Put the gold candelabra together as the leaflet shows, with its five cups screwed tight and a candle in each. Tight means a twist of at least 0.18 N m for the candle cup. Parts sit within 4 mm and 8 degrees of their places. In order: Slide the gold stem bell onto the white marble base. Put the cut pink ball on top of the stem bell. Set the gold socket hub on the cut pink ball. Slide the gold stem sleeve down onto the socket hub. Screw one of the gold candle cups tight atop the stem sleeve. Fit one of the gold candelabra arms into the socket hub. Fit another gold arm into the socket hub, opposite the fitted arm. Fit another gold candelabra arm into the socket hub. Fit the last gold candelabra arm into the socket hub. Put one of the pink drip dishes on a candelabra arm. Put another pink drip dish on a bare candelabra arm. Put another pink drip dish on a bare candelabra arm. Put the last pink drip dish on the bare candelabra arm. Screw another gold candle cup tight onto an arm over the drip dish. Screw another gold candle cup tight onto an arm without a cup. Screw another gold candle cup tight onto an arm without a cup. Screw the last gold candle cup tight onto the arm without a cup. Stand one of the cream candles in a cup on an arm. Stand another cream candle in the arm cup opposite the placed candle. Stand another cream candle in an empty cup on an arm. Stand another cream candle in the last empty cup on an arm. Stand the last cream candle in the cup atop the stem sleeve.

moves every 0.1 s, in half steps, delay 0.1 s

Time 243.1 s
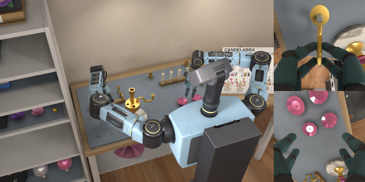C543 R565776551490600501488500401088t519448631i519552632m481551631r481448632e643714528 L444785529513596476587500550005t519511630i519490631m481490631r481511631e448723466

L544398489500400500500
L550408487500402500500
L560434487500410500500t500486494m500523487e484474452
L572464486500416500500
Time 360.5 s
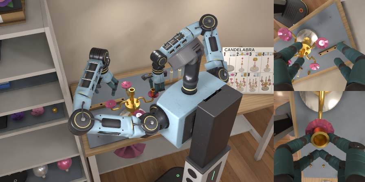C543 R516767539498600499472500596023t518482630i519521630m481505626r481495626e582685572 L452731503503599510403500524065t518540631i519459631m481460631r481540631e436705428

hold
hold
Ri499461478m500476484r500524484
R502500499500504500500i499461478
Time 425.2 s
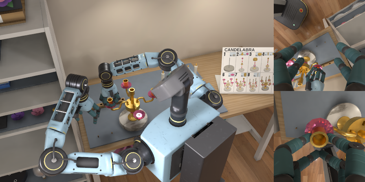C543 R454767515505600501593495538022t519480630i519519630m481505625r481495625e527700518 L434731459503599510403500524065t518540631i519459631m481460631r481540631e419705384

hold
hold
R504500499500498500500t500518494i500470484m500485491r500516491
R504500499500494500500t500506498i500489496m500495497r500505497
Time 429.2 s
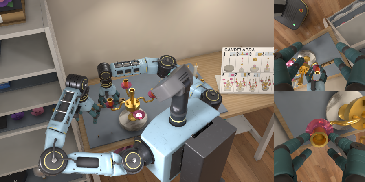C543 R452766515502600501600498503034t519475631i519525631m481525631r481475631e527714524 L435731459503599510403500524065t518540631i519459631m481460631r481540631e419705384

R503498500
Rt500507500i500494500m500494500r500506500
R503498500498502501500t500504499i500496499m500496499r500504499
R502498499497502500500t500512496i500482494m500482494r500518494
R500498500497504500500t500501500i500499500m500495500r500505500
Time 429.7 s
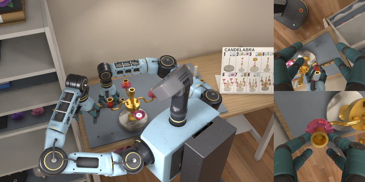C543 R452766515502600501600498503028t519478631i519523631m481522631r481478631e527715524 L434731459503599510403500524065t518540631i519459631m481460631r481540631e419705384

R500498500500508500500t500499500i500501500
R497498500501524502500m500501503r500499503
R496500501503544500500t499510497i500483495m500489496r500511496
R492500503503578500500t499520492i500469486m500474486r500526486
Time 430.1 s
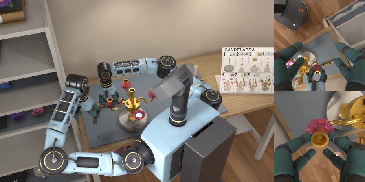C543 R452766515502600500600498497029t519478631i519524631m481516631r481484631e527715524 L435731459503599510403500524065t518540631i519459631m481460631r481540631e419705384

R488500507503606500500t500526488i500460478m500467478r500533478e485496484
R484500509503624500500i500462478m500475483r500525483e485494481
R487500512504630502500t500526488i500461478m500476484r500524484e485494484
R492500516504632502500i500461477e486498488
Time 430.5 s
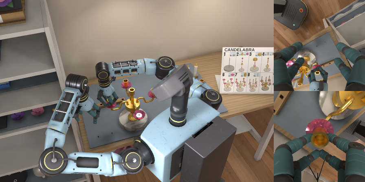C543 R449766516503600500582498443023t519482630i519520630m481505626r481495626e524714522 L434731459503599510403500524065t518540631i519459631m481460631r481540631e419705384

R495498519504634502500t500525488e490498490
R499498521504634502500e495498494
R503498520504634502500e499500498
R507498520504634502500e501496502
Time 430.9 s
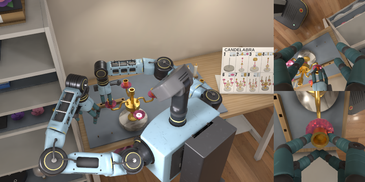C543 R448766519503600501514500401022t518482630i519520631m481505626r481495626e523714520 L434731459503599510403500524065t518540631i519459631m481460631r481540631e419705384

R512498519503634500500e505496504
R515498516503632500500e509492506
R518498514503632500500e514492509
R521498511504632502500e518490514
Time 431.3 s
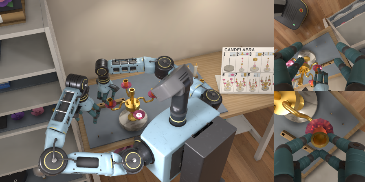C543 R449766523503600500436502423022t519482630i519520630m481505626r481495626e524713521 L435731459503599510403500524065t518540631i519459631m481460631r481540631e419705384

R523498507504634502500e518488514
R524498502503634500500e517490512
R525500496503634500500e517486509
R524498492503634500500e517486509
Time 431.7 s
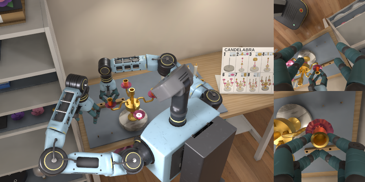C543 R452766524502600501400502494022t519482630i519520630m481505626r481495626e528710524 L435731459503599510403500524065t518540631i519459631m481460631r481540631e419705384

R523498490503634500500e516484508
R520498487501634502500e511482504
R518500484503634500500e510482500
R513500480503634500500e505484496
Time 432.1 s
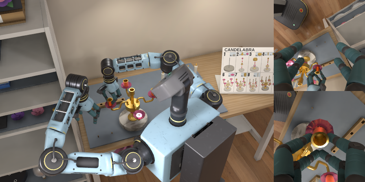C543 R456766523502600501428501570022t519482630i519520630m481505626r481495626e531707525 L435731459503599510403500524065t518540631i519459631m481460631r481540631e419705384

R509498478503632500500e500484493
R504500479503632500500e496482488
R500500480503634500500
R495500481503634500500
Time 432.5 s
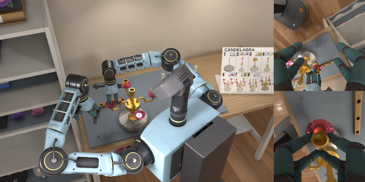C543 R457766519502600501503499600022t519482630i519520630m481505626r481495626e532703524 L435731459503599510403500524065t518540631i519459631m481460631r481540631e419705384

R493500480504634502500e485486481
R489500486504634502500e483486478
R488500487503626500500e482490476
R491500492501588502500e485496484
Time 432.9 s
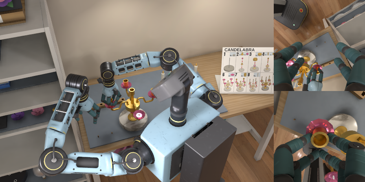C543 R455766516503600501576497565022t519482630i519520630m481505626r481495626e530701521 L434731459503599510403500524065t518540631i519459631m481460631r481540631e419705384

Re493498490
hold
R503498500
hold
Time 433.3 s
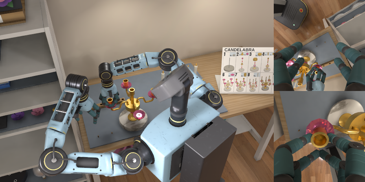C543 R453766515503600501595497532022t519482630i519520630m481505626r481495626e528699519 L434731459503599510403500524065t518540631i519459631m481460631r481540631e419705384

Rt500519492i499469484m500481488r500519488
R504500499500498500500t500507498i500489497m500493497r500507497
R504500499500496500500t500499500i500501500m500501500r500499500
R504500499500490500500t500497500i500503500m500503500r500497500
R506498501498484501500t500495500i500505500m500505500r500495500
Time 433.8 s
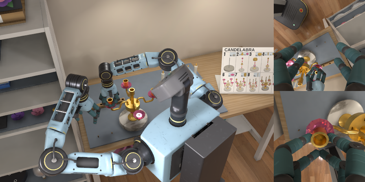C543 R453766515503600501594497534026t519480630i519522631m481507627r481493627e528699519 L434731459503599510403500524065t518540631i519459631m481460631r481540631e419705384

R508498501498470501500t500494500i500506500m500513502r500487502
R511498504498452501500t500495501m500514503r500486503
R513498508500422500500t500499501i500500501m500513503r500487503
R516498511497394500500i500498500m500509502r500491502e511512517
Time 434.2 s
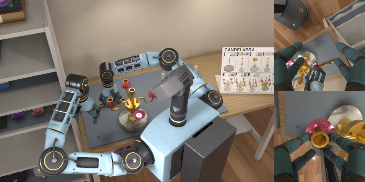C543 R454766516502600500585498553037t519474631i519528631m481518629r481482629e529700520 L435731459503599510403500524065t518540631i519459631m481460631r481540631e419705384

R517498515497376500500t500501500i500498500m500505502r500495502e512514519
R513498518497370500500m500503501r500497501e511516517
R510500520497368500500e507520515
R506498521497368500500e501520512
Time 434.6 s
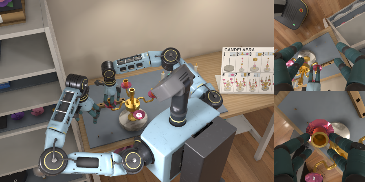C543 R456766518502600501525499597035t519475631i519526631m481525631r481475631e531702523 L435731459503599510403500524065t518540631i519459631m481460631r481540631e419705384

R501498522497368500500e499522508
R497498520497368500500e494522505
R493500518499368498500e490522500
R491500514497368500500e486522498
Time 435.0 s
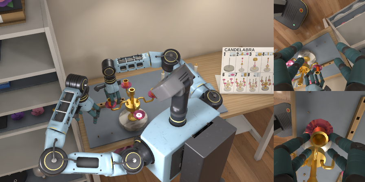C543 R456766522502600500446501584035t519475631i519526631m481525631r481475631e532706525 L435731459503599510403500524065t518540631i519459631m481460631r481540631e419705384

R487500512497368500500e482522493
R484500509497368500500e480520490
R482498503497368500500e478518487
R483500501497368500500e476516485
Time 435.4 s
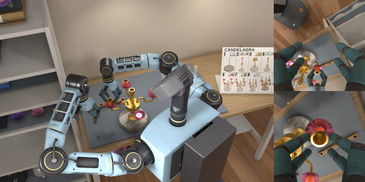C543 R453766524502600500402502518035t519475631i519526631m481525631r481475631e529709525 L435731459503599510403500524065t518540631i519459631m481460631r481540631e419705384

R482500496497368500500
R484500492497368500500
R486500488498368501500
R488498484498368501500e485508487
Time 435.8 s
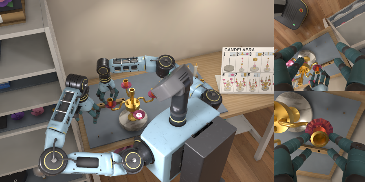C543 R449766523502600500420502441035t519475631i519526631m481525631r481475631e525712522 L434731459503599510403500524065t518540631i519459631m481460631r481540631e419705384

R491500482498368501500e486506488
R495498481499368498500e489506488
R500498480497368500500e494506495
R504498479497368500500e496504498
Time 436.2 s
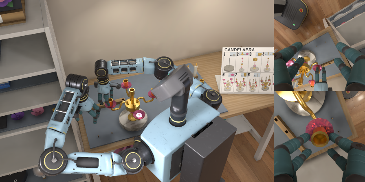C543 R448766520502600501489501401035t519475631i519526631m481525631r481475631e523714520 L435731459503599510403500524065t518540631i519459631m481460631r481540631e419705384

R509500478497368500500e502504503
R511500479497368500500e504504505
R517500482497368500500e507502510
R519498485497368500500
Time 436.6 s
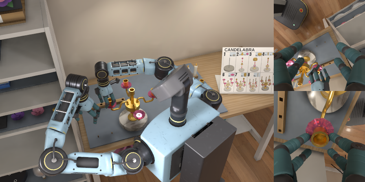C543 R448766517502600501565499424035t519475631i519526631m481525631r481475631e524714521 L435731459503599510403500524065t518540631i519459631m481460631r481540631e419705384

R521498491497368500500
R522498493497376500500
R518500497499414498500
R509498498500456500500
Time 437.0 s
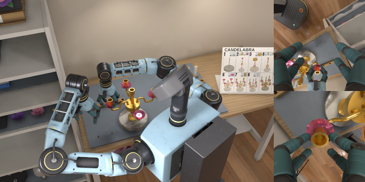C543 R452766515502600501600498493035t519475631i519526631m481525631r481475631e526715524 L435731459503599510403500524065t518540631i519459631m481460631r481540631e419705384

hold
hold
hold
R504500499500502500500t500505500i500494500m500495500r500505500
R503500498499504498500t500503500i500496500m500497500r500503500
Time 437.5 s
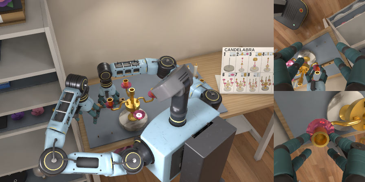C543 R452766515502600501600498504035t519475631i519526631m481525631r481475631e527716524 L434731459503599510403501524065t518540631i519459631m481460631r481540631e419705384

R503500498499506498500t500510497i500483495m500484495r500517495
R502500499500508500500t500518493i500471487m500471487r500529487
R499500498501522502500t500525488i500462478m500464479r500536479e496494495
R496500501501542502500t500523489i500463479m500474484r500525484
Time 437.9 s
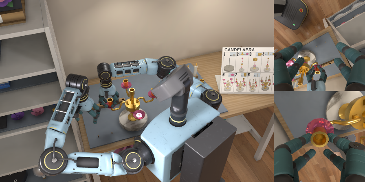C543 R452766515503600500600497501025t519480630i519521631m481511627r481489627e527716524 L435731459503599510403500524065t518540631i519459631m481460631r481540631e419705384

R490500503501578502500t500520492i500468485m500485493r500515493
R488500507503606500500t500514496i500476491m500494498r500506498
R486500511503626500500t500512497i500479492m500496499r500504499e481496482
R488500514504632502500t500515495i500475490m500491496r500509496e483494485
